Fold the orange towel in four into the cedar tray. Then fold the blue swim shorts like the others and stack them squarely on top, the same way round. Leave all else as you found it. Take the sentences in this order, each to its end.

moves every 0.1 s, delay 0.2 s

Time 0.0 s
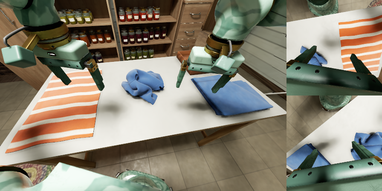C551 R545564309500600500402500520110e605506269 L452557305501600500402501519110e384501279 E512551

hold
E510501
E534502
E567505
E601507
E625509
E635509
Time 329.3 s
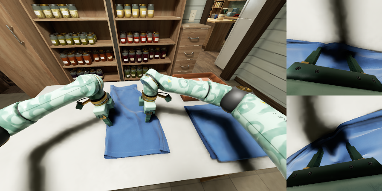C543 R502609327491600499511500401073e577559307 L456610323513599502489499599072e393564278 E494543

R500503500500500500490 L500503499499500500490
R500503500500500500490 L500504499499500500490
L500503500
hold
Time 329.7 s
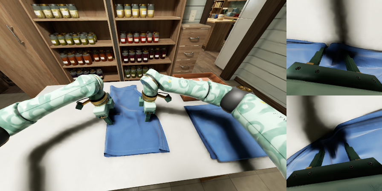C543 R502609327491600500511501401063e577559307 L456610323514599502489499599063e393564278 E494543

R500503500500500500492 L500504500499500500493
hold
R500503500500500500490 L500503499
hold
L500503499500500500490
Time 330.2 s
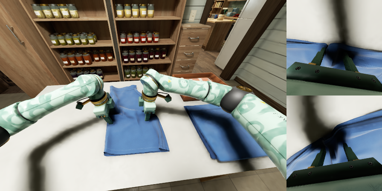C543 R502609327491600500511501401048e577559308 L456610323514599502489500599056e393564278 E494543

R501504500 L500503499500500500490
L500504499499500500500
R500503500
R500503500499500500490 L500503500499500500492
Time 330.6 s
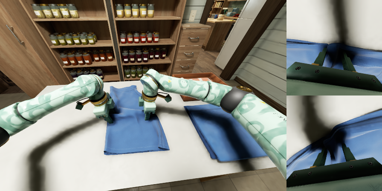C543 R502609327491600500511501401048e577559307 L456610323514599502489499599047e393564278 E494543

R500503500500500500490
R500503500500500500500
hold
R500504500500500500492 L500504499499500500490
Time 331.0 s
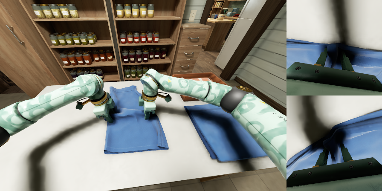C543 R502609327491600500511501401039e577559307 L456610323514599502489500599040e393564278 E494543

L500503499499500500490
R501503500
hold
R500503500499500500490 L500504499500500500492
R500503500499500500490
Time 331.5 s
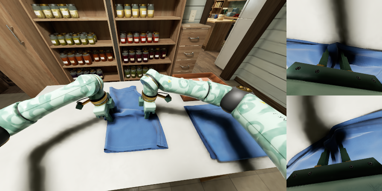C543 R502609328491600500511501401031e577559307 L456610323514599502489500599031e393564278 E494543

hold
hold
R501504499500500500490 L500503499499500500490
R501504499500500500490 L500503500499500500490
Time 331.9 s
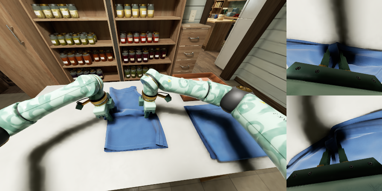C543 R502609328491600499511500401023e577559307 L456610323514599502489499599024e393564278 E494543

R500503500 L499504500
hold
R500504500500500499492 L499504500500500501491
R500504500500500499492
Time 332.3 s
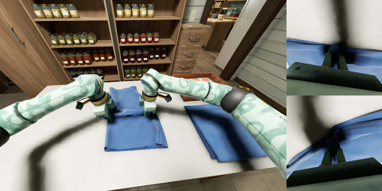C543 R502609327491600499511500401015e577559307 L456610323514599502489500599017e393564278 E494543

R500503500500500500497 L500503500
hold
R501504500500500500494 L499503500500500500494
hold
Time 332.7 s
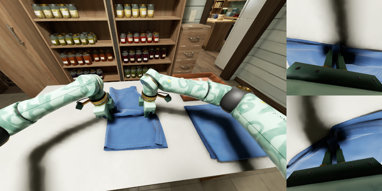C543 R502609327491600499511500401013e577558308 L456609322514599502489500599012e393563278 E494543

R500503500 L499504501500500500495
L500504501500500500495
L499503500500500500495
R500504500
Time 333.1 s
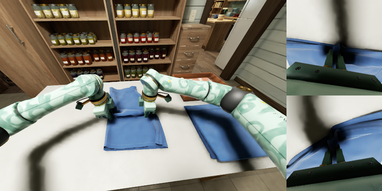C543 R502609327491600499511501401013e577559308 L456609323514599502489500599010e393563278 E494543

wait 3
R500503500 L500504501
hold
hold
L499503500
R500504501
hold
hold
